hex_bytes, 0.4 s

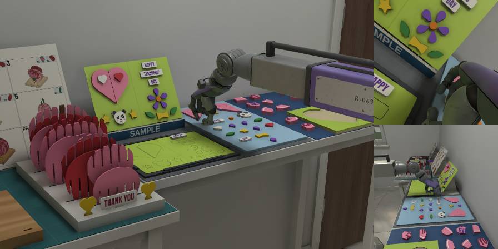R 56 580 1696, 0 100 0, -54 0 84, 9, tips 18 27 104, 17 68 105, 7 34 84, -8 30 76, -18 31 68. Base. Camera 601, 1 33 95, 100 -2 0

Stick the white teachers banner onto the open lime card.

576946875803808822E4A8008008008008008007F881F82780180A80D800800800800800800
